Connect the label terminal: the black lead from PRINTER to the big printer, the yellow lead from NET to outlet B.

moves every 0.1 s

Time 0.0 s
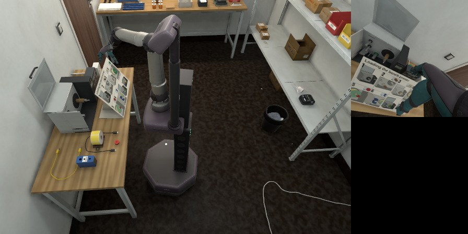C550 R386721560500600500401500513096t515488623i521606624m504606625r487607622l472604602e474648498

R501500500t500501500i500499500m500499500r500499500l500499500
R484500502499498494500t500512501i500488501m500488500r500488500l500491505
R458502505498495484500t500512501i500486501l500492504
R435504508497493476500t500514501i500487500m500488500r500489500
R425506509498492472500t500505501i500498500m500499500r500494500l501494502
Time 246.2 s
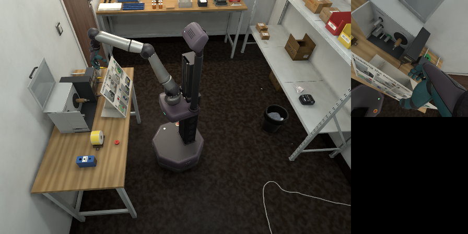C550 R372733566547588501412547499068t515505625i521588625m504588626r487588622l473590609e457701560

R538459502
R522479501
hold
hold
R501499501
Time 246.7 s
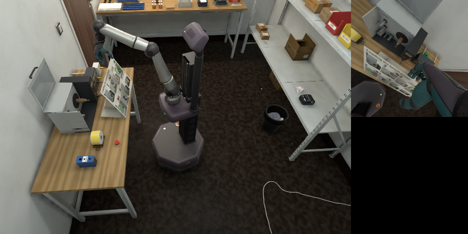C550 R382723567547588501412547499068t515505625i521588625m504588626r487588622l473590609e463698559

hold
hold
hold
hold
hold
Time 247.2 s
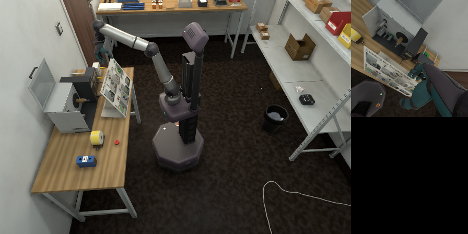C550 R382723567547588501412547499068t515505625i521588625m504588626r487588622l473590609e462698560

hold
hold
hold
hold
hold
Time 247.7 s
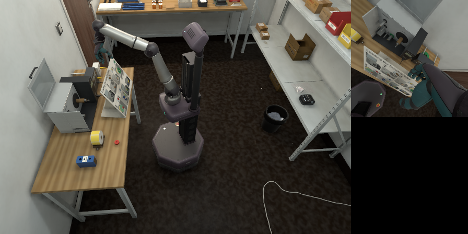C550 R382723567547588501412547499068t515505625i521588625m504588626r487588622l473590609e462698560

done
